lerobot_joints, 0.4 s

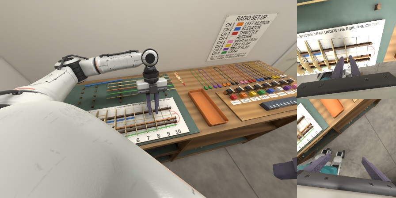R joints 131 60 -97 129 -56 99 -109, 297 -225 269, 0 0 -100, 0 -100 0, 128. L joints 67 51 -68 106 97 -94 99, 386 186 78, -23 -25 -94, 72 -70 1, 22. Torso joints 396. Base. Head 34 49. Camera 135 44 502, 55 37 -75, 56 -83 0
{"right_j1.pos": 130.7, "right_j2.pos": 59.6, "right_j3.pos": -97.4, "right_j4.pos": 129.1, "right_j5.pos": -56.4, "right_j6.pos": 98.5, "right_j7.pos": -109.3, "right_grip.pos": 100, "left_j1.pos": 67.5, "left_j2.pos": 51.2, "left_j3.pos": -68.3, "left_j4.pos": 106.3, "left_j5.pos": 97.4, "left_j6.pos": -94.1, "left_j7.pos": 99.3, "left_grip.pos": 18, "t1.pos": 395.8, "forward.pos": 0.0, "left.pos": 0.0, "turn_left.pos": 0.0, "pan.pos": 34.3, "tilt.pos": 48.7}

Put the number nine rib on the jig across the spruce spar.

{"right_j1.pos": 130.7, "right_j2.pos": 59.6, "right_j3.pos": -97.4, "right_j4.pos": 129.0, "right_j5.pos": -56.4, "right_j6.pos": 98.5, "right_j7.pos": -109.3, "right_grip.pos": 100, "left_j1.pos": 66.9, "left_j2.pos": 62.7, "left_j3.pos": -65.5, "left_j4.pos": 111.7, "left_j5.pos": 101.5, "left_j6.pos": -100.3, "left_j7.pos": 82.9, "left_grip.pos": 18, "t1.pos": 395.7, "forward.pos": 0.0, "left.pos": -0.1, "turn_left.pos": 0.0, "pan.pos": 34.2, "tilt.pos": 48.7}
